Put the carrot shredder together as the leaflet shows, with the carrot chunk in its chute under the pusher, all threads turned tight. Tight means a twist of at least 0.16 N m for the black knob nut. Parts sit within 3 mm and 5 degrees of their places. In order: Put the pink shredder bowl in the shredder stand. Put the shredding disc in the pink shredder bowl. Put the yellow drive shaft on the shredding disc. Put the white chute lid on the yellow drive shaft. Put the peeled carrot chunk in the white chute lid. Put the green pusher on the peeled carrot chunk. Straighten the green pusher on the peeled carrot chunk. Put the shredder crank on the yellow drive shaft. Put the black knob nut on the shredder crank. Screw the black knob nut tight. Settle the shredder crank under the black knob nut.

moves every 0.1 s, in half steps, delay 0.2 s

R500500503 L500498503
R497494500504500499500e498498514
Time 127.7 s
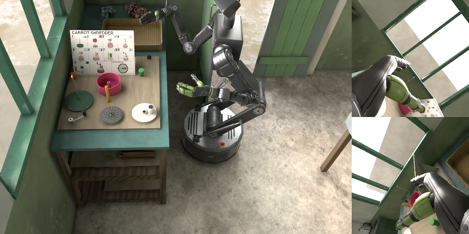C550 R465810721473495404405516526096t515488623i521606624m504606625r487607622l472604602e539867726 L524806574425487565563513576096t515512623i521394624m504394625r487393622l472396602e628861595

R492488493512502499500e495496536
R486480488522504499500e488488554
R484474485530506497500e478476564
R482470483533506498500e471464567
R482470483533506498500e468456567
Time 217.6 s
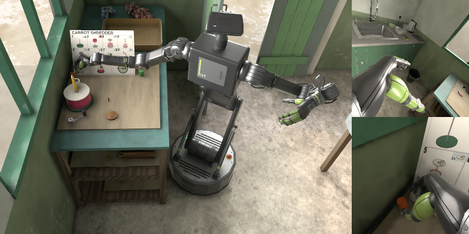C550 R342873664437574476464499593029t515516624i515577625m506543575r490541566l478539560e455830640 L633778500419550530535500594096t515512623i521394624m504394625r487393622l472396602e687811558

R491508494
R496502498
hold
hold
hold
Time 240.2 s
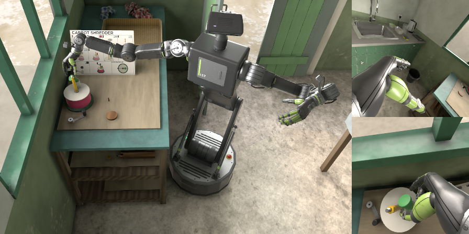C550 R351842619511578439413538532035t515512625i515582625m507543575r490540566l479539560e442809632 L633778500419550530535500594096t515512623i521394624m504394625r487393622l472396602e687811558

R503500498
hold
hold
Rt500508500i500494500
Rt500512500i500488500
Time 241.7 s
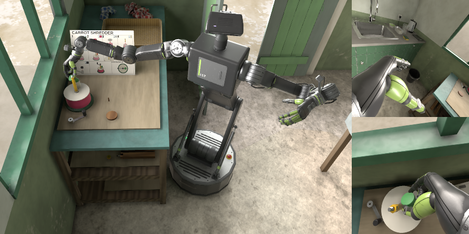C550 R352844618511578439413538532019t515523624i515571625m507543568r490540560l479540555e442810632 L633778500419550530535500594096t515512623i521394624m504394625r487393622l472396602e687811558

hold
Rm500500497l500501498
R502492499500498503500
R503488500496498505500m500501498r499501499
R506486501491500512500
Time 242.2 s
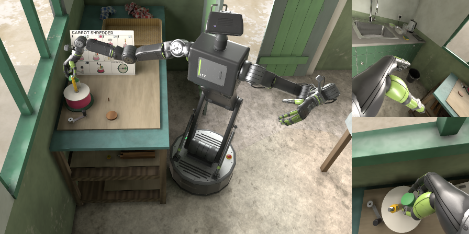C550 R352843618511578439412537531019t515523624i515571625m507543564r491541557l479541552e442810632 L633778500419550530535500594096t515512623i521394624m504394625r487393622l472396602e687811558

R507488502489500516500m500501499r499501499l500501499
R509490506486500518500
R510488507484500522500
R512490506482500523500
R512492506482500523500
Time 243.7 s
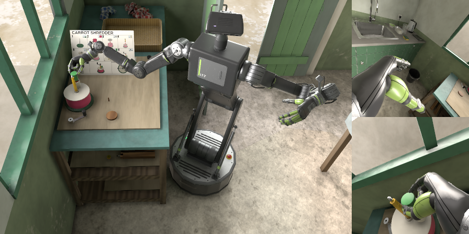C550 R356839621478549415403499525020t515523624i515571625m507545562r490542556l478542551e458837629 L633778500419550530535500594096t515512623i521394624m504394625r487393622l472396602e687811558

hold
R500498497
hold
hold
hold
R500498497
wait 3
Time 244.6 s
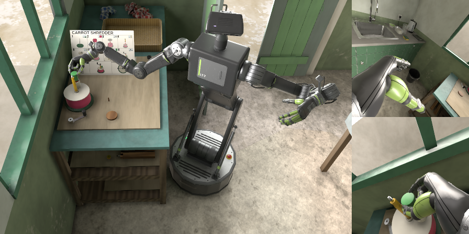C550 R357838621478548415403499525020t515523624i515571625m507545562r490542556l478542551e458837628 L633778500419550530535500594096t515512623i521394624m504394625r487393622l472396602e687811558

R500500500
R501504502
R501508502498500501500
R502508499
R502506499
R500504500
R500506500
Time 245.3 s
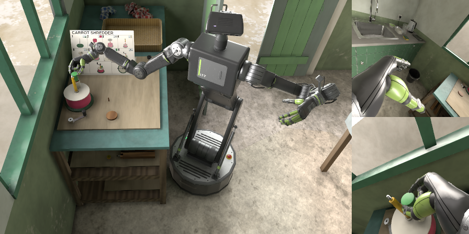C550 R357840621478547415403499525020t515523624i515571625m507545562r490542556l478542551e458838628 L633778500419550530535500594096t515512623i521394624m504394625r487393622l472396602e687811558

R500504500
R500506500
R500506500
R500508497
R500508497
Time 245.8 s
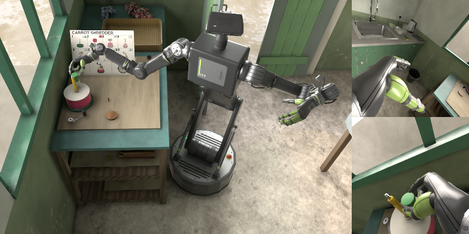C550 R357842621478547415403498525020t515523624i515571625m507545562r490542556l478542551e459838628 L633778500419550530535500594096t515512623i521394624m504394625r487393622l472396602e687811558

R500508497
R500506500
R500506500
R500504500
hold
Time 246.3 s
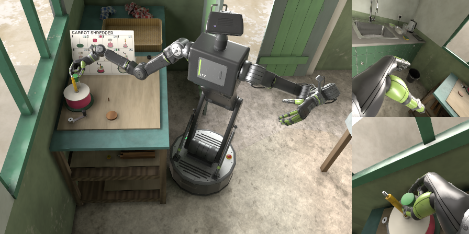C550 R357845621478547415403499525020t515523624i515571625m507545562r490542556l478542551e459839628 L633778500419550530535500594096t515512623i521394624m504394625r487393622l472396602e687811558

hold
hold
R500500497t500507499i501493499
R502500499498500501500t499500500i500499500
Rt500498500i500502500
R499498498500500500500t501496500i500504500
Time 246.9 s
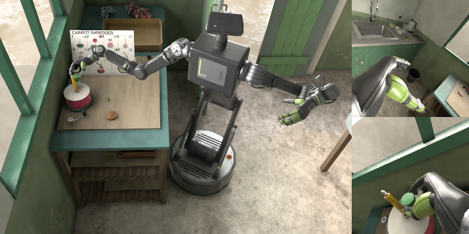C550 R357845621477547415403498525021t515523625i515572625m507545562r490542556l478542551e459839628 L633778500419550530535500594096t515512623i521394624m504394625r487393622l472396602e687811558

R499498498t501490500i500509500m500499503r500499502l500499501
R501496502m500499507r500498506l501497503
R506488518i500504500m500499508r500499505l500499504
R510476540t500498500m500500506l500499503
R514464562502500499500m500500505r500500502l500501504
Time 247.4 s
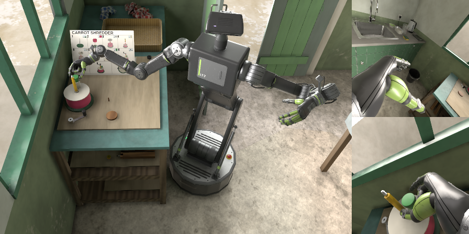C550 R357844623477547415403498525035t515512625i515581625m507543569r490540561l478540554e459839629 L633778500419550530535500594096t515512623i521394624m504394625r487393622l472396602e687811558

R515456574504498499500
R508442574509496498500r500500502
R500432570512492496500r500500502l501500501
R495428556519488496500r500500502
R494428545526484495500r500500502l500499501
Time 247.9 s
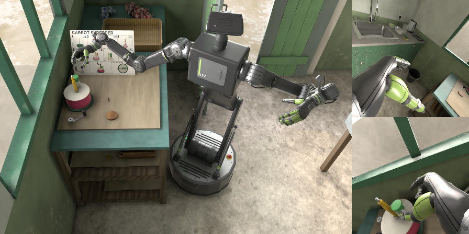C550 R360831641481552417402499522035t515512625i515581625m507543574r490540564l478540558e456830642 L633778500419550530535500594096t515512623i521394624m504394625r487393622l472396602e687811558

R504434539528484494500r500500502l500499501
R516446541526486495500
R514468539522490496500
R507484532516492498500
R502494516
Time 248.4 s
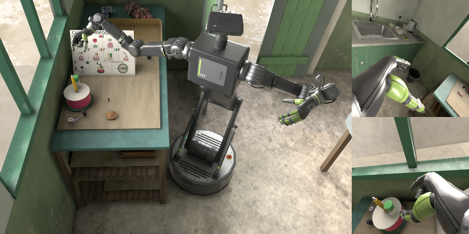C550 R362817654494570429400500509035t515512625i515581625m507543574r490540566l478539559e450811653 L633778500419550530535500594096t515512623i521394624m504394625r487393622l472396602e687811558

hold
hold
R500498497
B500500501
B504501510
B510503526
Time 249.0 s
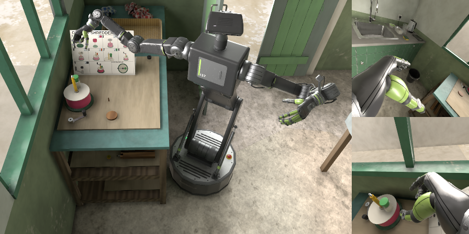C550 R363817656496572431400500507035t515512625i515581625m507543574r490540566l478539559e450808654 L633778500419550530535500594096t515512623i521394624m504394625r487393622l472396602e687811558

B515506543
B519508555
B522509562
B522509561
B520507554
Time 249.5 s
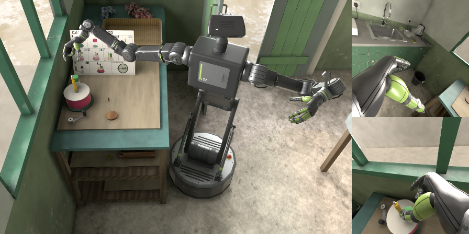C550 R355817612507572431400500490035t515512625i515581625m507543574r490540566l478539559e442808625 L648778502415550516519500598096t515512623i521394624m504394625r487393622l472396602e691811569

B515505541
B508503524
hold
hold
hold
